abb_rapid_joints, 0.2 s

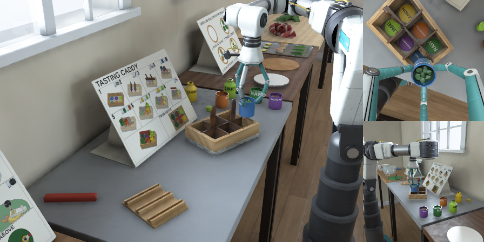R joints 98 74 -98 137 -90 89 -6, 297 -242 132, 0 -1 -100, -37 -93 1, 48, tips 0 -30 198, 26 16 199, -26 16 199. Torso joints 394. Base. Camera 320 1087 693, 14 -89 -44, -99 -16 0
MoveAbsJ [98.3,74.4,-97.6,136.7,-89.5,88.9,-6.1], vmax, fine, tool0;
g_MoveTo 47.8;
Set_thumb [0.0,-29.6,197.9];
Set_index [26.1,16.0,198.6];
Set_middle [-26.2,16.1,199.0];
Set_torso [394.2];
Set_base [0.0,0.0,0.0];

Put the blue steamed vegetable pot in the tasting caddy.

MoveAbsJ [97.4,70.3,-97.8,135.8,-90.1,87.8,-1.0], vmax, fine, tool0;
g_MoveTo 33.2;
Set_thumb [0.0,-4.5,190.5];
Set_index [-6.5,-4.0,186.0];
Set_middle [7.4,-4.0,186.2];
Set_base [0.1,0.0,0.0];
